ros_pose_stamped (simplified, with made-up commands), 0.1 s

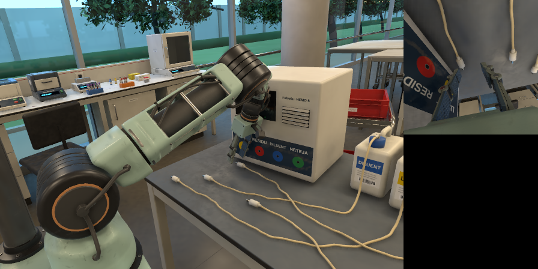R 611 333 68, -4 37 -93, -99 -12 -1, 55. Base. Camera 18 -403 532, 48 80 -36, 84 -54 -8
pose: {position: {x: 0.6107, y: 0.3327, z: 0.0684}, orientation: {x: -0.735, y: 0.651, z: 0.138, w: 0.127}}
gripper: {position: 0.0551}
base: {forward: 0.0000, left: 0.0000, turn_left: 0.000}

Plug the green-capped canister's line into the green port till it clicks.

pose: {position: {x: 0.6219, y: 0.3333, z: 0.0604}, orientation: {x: -0.735, y: 0.651, z: 0.138, w: 0.127}}
